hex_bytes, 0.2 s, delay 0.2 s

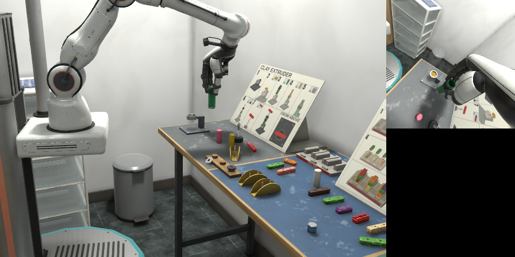R 84 353 1568, 0 100 0, -39 0 92, 26, tips 21 44 176, 34 92 178, 9 90 178, -15 61 80, -31 59 73. Base. Camera 549, 0 32 95, 100 -1 0

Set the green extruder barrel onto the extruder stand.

8669657F37FB8136ABEB3800800800800800800800800800800800800800800800800800800
